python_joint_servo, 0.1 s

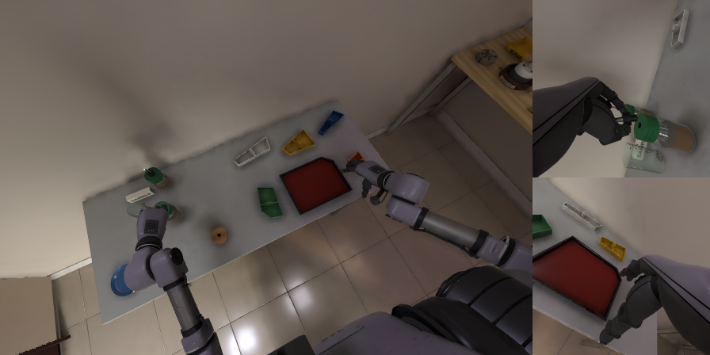R joints -45 56 117 12 -32 46, 315 -442 147, 0 0 -100, 100 0 0, 96, tips 15 -12 123, 26 105 124, 5 106 125, -16 106 122, -40 102 103. L joints -11 -5 113 11 -39 -50, 496 241 181, 55 25 -80, -75 56 -34, 7, tips 15 -32 124, 22 -62 125, 5 -45 63, -12 -43 56, -28 -41 51. Torso joints 668. Base. Camera 211 -24 895, 33 -15 -93, -43 -90 0
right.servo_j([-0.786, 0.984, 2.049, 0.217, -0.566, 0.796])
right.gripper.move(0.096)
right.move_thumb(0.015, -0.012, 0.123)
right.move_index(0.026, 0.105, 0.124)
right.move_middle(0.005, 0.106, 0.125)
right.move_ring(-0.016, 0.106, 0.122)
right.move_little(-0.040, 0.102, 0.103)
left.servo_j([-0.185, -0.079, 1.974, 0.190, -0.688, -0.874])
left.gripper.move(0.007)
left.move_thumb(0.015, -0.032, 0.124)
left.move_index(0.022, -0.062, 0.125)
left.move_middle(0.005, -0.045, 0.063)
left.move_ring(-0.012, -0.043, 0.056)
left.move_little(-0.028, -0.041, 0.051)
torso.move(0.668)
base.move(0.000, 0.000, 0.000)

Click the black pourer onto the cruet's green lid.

left.servo_j([-0.164, -0.060, 1.958, 0.264, -0.670, -1.067])
left.gripper.move(0.000)
left.move_thumb(0.022, -0.064, 0.109)
left.move_index(0.019, -0.030, 0.109)
left.move_little(-0.028, -0.041, 0.050)
